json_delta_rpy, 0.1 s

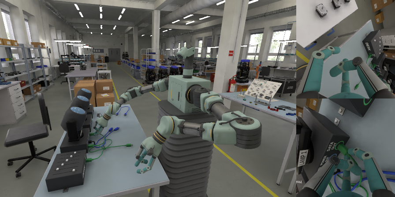R 680 -210 892, 63 1 -77, -77 0 -63, 22, tips 0 29 102, 10 10 147, -10 10 148. L 463 378 1019, 64 0 -77, 77 0 64, 35, tips 0 -28 102, 21 -12 147, -21 -13 147. Base. Camera 573 932 1505, -27 -92 -29, -96 28 1

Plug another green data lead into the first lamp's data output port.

{"right": {"grip": 0.05}}
